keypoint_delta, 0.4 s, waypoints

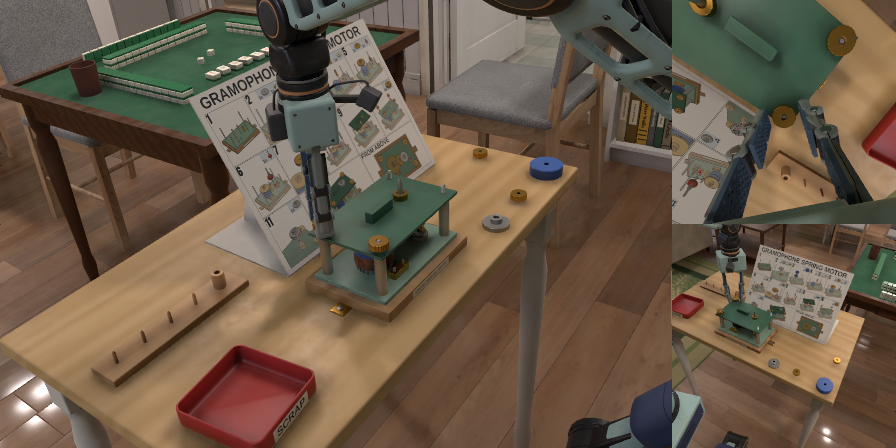R -68 486 808, 0 100 2, 22 1 -98, 37. Camera 611, -5 53 85, 100 10 0

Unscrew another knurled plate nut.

R500500501519500479479499517
